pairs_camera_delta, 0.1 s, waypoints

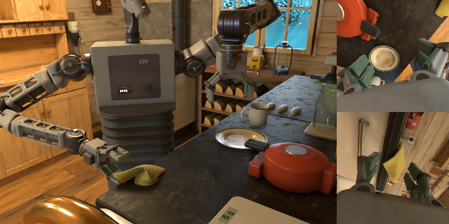R -151 177 930, 79 30 -53, 7 -91 -41, 75. L 193 -42 919, 3 94 34, -99 6 -10, 112. Camera 1383, -3 -94 -34

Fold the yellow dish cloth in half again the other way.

R: position x=+17 y=+5 z=-13 rotation rx=-0.5 ry=+0.4 rz=-0.5 | L: position x=+1 y=+0 z=+0
